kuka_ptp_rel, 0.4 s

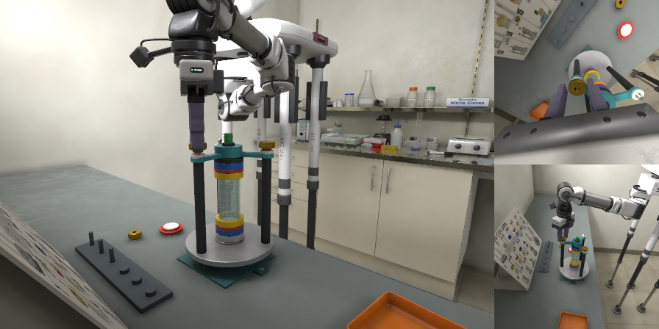R joints -66 104 83 59 81 102 44, 759 373 244, 1 -1 -100, -62 -79 0, 36. Torso joints 673. Base. Camera 1077 737 302, -76 -61 -20, -63 78 0

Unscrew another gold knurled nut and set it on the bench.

PTP_REL {A1 -0.08, A2 -0.81, A3 -1.46, A4 0.23, A5 1.49, A6 0.73, A7 50.94}
